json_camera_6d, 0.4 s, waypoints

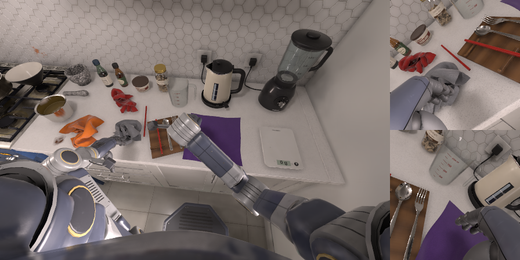R -32 14 624, 0 54 84, 10 -84 54, 96, tips 15 -12 123, 21 106 124, 4 106 125, -13 107 122, -28 104 102. L -323 108 618, 0 54 84, -10 84 -54, 96, tips 15 12 123, 21 -106 124, 4 -102 125, -13 -106 122, -28 -104 102. Base. Head 6 57. Camera 1095, 0 -54 -84
{"right": {"position": [-0.032, 0.014, 0.624], "rotation": [-0.995, -0.081, 0.054, 0.098, -0.837, 0.539], "gripper": 0.096, "thumb": [0.015, -0.012, 0.123], "index": [0.021, 0.106, 0.124], "middle": [0.004, 0.106, 0.125], "ring": [-0.013, 0.107, 0.122], "little": [-0.028, 0.104, 0.102]}, "left": {"position": [-0.323, 0.108, 0.618], "rotation": [0.995, 0.082, -0.054, -0.098, 0.837, -0.538], "gripper": 0.096, "thumb": [0.015, 0.012, 0.123], "index": [0.021, -0.106, 0.124], "middle": [0.004, -0.102, 0.125], "ring": [-0.013, -0.106, 0.122], "little": [-0.028, -0.104, 0.102]}, "base": [0.000, 0.000, 0.000], "head": [0.098, 0.999]}

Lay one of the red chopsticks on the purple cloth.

{"right": {"position": [-0.032, 0.014, 0.624], "rotation": [-0.995, -0.082, 0.054, 0.098, -0.836, 0.539], "gripper": 0.096, "thumb": [0.015, -0.012, 0.123], "index": [0.021, 0.106, 0.124], "middle": [0.004, 0.106, 0.125], "ring": [-0.013, 0.107, 0.122], "little": [-0.028, 0.104, 0.102]}, "left": {"position": [-0.323, 0.108, 0.618], "rotation": [0.995, 0.082, -0.053, -0.098, 0.837, -0.539], "gripper": 0.072, "thumb": [0.015, 0.012, 0.123], "index": [0.015, -0.106, 0.124], "middle": [0.006, -0.044, 0.075], "ring": [-0.010, -0.040, 0.069], "little": [-0.021, -0.038, 0.065]}, "base": [0.000, 0.000, 0.000], "head": [0.098, 0.999]}
